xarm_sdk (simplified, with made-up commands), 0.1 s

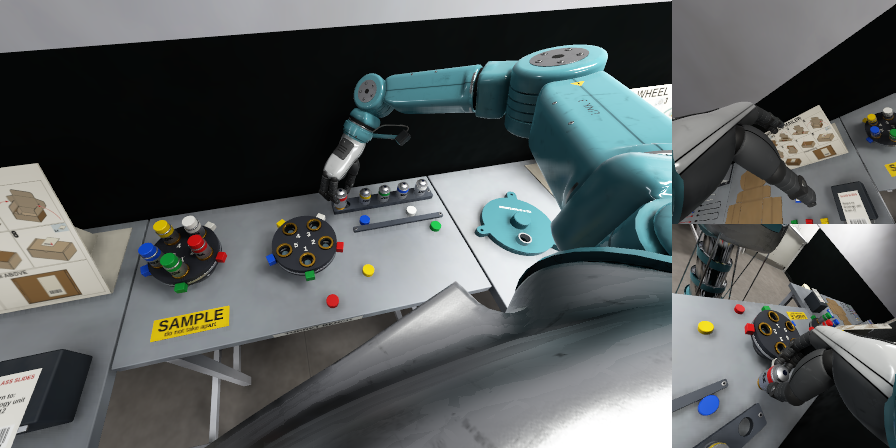R 469 -272 122, 1 0 -100, -19 98 0, 24, tips 16 26 124, 24 66 125, 6 65 125. L 446 351 529, 0 0 -100, -100 0 0, 96, tips 15 12 123, 21 -106 124, 4 -106 125. Base. Head -31 54. Camera 105 -38 587, 51 -31 -81, -52 -85 0
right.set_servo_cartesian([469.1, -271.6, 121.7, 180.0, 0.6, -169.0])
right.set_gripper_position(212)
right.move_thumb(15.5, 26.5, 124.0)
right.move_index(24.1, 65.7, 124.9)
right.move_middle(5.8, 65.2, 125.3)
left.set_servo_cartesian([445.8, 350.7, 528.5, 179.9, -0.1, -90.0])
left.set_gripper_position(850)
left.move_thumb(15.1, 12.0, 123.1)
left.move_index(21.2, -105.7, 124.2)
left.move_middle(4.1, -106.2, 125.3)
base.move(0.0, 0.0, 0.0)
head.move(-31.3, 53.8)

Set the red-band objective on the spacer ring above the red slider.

right.set_servo_cartesian([455.8, -255.5, 131.0, 179.9, 0.2, -148.0])
right.set_gripper_position(81)
right.move_thumb(17.3, 46.8, 117.8)
right.move_index(22.7, 56.1, 122.0)
right.move_middle(5.5, 54.7, 121.4)
left.set_servo_cartesian([445.8, 350.9, 528.5, 179.9, -0.1, -90.0])
base.move(-0.1, -0.1, 0.0)
head.move(-31.1, 53.8)
